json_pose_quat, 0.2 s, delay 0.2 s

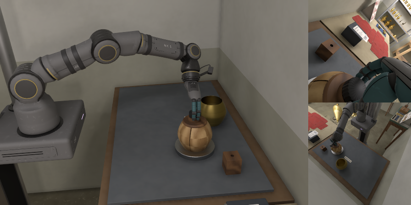R 595 39 167, -1 0 -100, -8 -100 0, 48, tips 13 9 104, 18 70 105, 3 70 105. Base. Camera 425 -871 694, 2 89 -46, 100 -6 -5
{"arm": {"position": [0.595, 0.039, 0.167], "rotation": [0.002, 0.999, -0.039, -0.003], "gripper": 0.048, "thumb": [0.013, 0.009, 0.104], "index": [0.018, 0.070, 0.105], "middle": [0.003, 0.070, 0.105]}, "base": [0.000, 0.000, 0.000]}

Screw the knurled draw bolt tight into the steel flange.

{"arm": {"position": [0.595, 0.040, 0.168], "rotation": [-0.001, 0.924, 0.383, -0.002], "gripper": 0.050, "thumb": [0.013, 0.008, 0.104], "index": [0.018, 0.071, 0.105], "middle": [0.003, 0.071, 0.105]}}
